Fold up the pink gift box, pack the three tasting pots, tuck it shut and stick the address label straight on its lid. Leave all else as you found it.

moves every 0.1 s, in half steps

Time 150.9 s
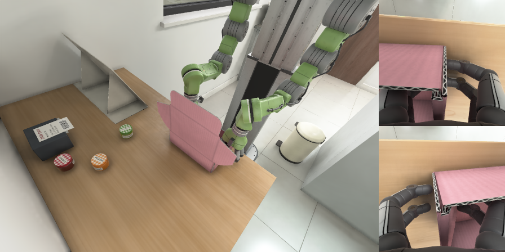C545 R517652395503598481575485436044t518479630i518539638m482533631r482472631e554603471 L557654359489599492576504435005t517511629i518490629m482490629r482511630e623601411

R494504502507500508500
R494504502507500508500
R494504502507500508500
R494504502
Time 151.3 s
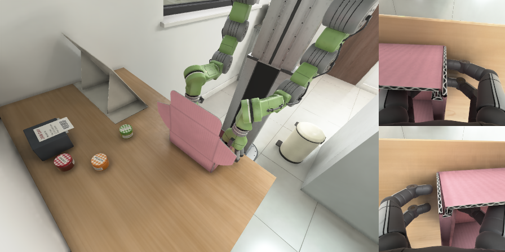C545 R516652396498599485576492435044t518479630i518539638m482534631r482472631e555603470 L557654359489599492576504435005t517511629i518490629m482490629r482511630e623601411

R497504503504502505500t500500498i500487497m500489497r500509496
R497504500505502506500t500508495i500471491m500477491r500521490
R499502498507500505500t500515491i500461482m500468483r500529483
Rt500514493i500467484m500472485r500522487
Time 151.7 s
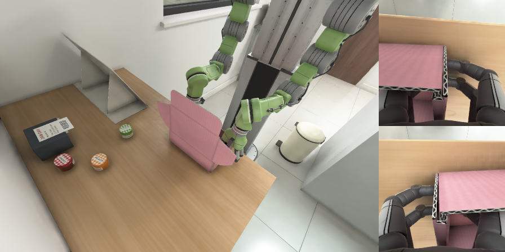C545 R515653396494599489576497435012t518488624i518516632m482516625r482488622e555602470 L557654359489599493576504435005t517511629i518490629m482490629r482511630e623601411

R496500501501500502500t500508496i500476488m500479489r500516492
Rt500512497i500488488m500483494r500519493
hold
Rt500512495r500519490
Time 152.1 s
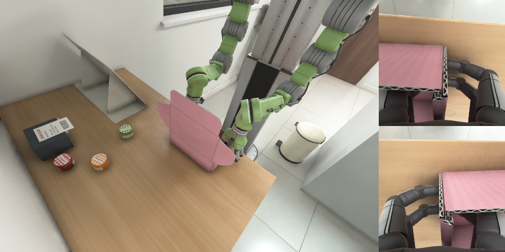C545 R515653396494599489576497435005t519491626i518512629m482513626r482491625e555602470 L557654359489599492576504435005t517511629i518490629m482490629r482511630e623601411

Rt500511492m500482489r500519486 L500500497500500500500
Ri500487489m500481488r500519486
Ri500487490 L500502500
Rr500519485
